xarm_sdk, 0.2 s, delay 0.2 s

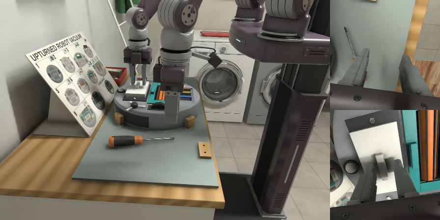R 510 101 126, 0 1 -100, -100 5 0, 32. L 382 432 171, 1 0 -100, 10 99 0, 52. Base. Camera 389 937 436, 2 -89 -46, -100 -4 3
right.set_servo_cartesian([509.6, 101.4, 125.5, 180.0, 0.3, -93.1])
right.set_gripper_position(289)
left.set_servo_cartesian([381.7, 432.0, 171.5, -179.9, 0.3, 174.2])
left.set_gripper_position(468)
base.move(0.0, 0.0, 0.0)

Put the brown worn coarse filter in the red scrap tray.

right.set_servo_cartesian([444.2, 103.9, 137.2, 180.0, -0.1, -125.5])
left.set_servo_cartesian([381.2, 432.1, 171.7, -180.0, 0.4, 174.2])
base.move(0.0, -0.1, 0.0)
